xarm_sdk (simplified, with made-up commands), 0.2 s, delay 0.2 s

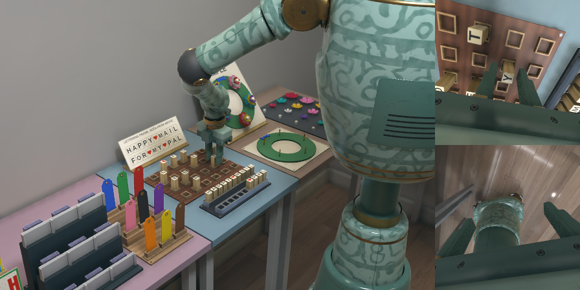R 379 -161 85, 0 0 -100, 0 -100 0, 110. L 284 469 37, 0 0 -100, -58 -81 0, 32. Base. Camera -1210 314 924, 87 8 -49, 10 -99 1
right.set_servo_cartesian([378.6, -161.0, 85.5, 180.0, 0.0, 0.0])
right.set_gripper_position(850)
left.set_servo_cartesian([284.2, 468.8, 37.2, -179.9, 0.0, -35.6])
left.set_gripper_position(245)
base.move(0.0, 0.0, 0.0)

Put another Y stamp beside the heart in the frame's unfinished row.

right.set_servo_cartesian([378.7, -161.1, 85.4, 180.0, 0.0, 0.0])
left.set_servo_cartesian([284.2, 468.7, 36.7, -179.8, 0.0, -35.6])
left.set_gripper_position(0)
